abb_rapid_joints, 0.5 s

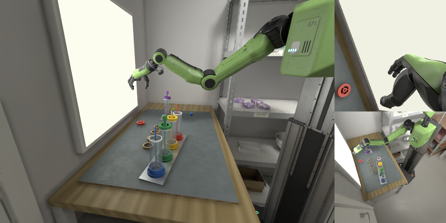R joints 42 24 77 -74 -21, 670 -438 262, 5 -54 -84, 100 3 4, 61, tips 15 9 124, 24 85 125, 6 85 125, -10 40 66. Torso joints 801. Base. Camera 651 467 412, -15 -94 -32, -99 16 0
MoveAbsJ [41.7,24.4,77.0,-74.0,-21.5], vmax, fine, tool0;
g_MoveTo 60.6;
Set_thumb [15.0,9.4,124.0];
Set_index [23.6,85.0,125.0];
Set_middle [6.0,84.9,125.3];
Set_ring [-9.8,40.3,65.6];
Set_torso [801.2];
Set_base [0.0,0.0,0.0];

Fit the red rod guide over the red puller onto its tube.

g_MoveTo 61.2;
Set_thumb [15.2,8.3,124.8];
Set_ring [-9.8,40.3,65.7];
Set_torso [747.2];
Set_base [-0.2,0.0,0.0];
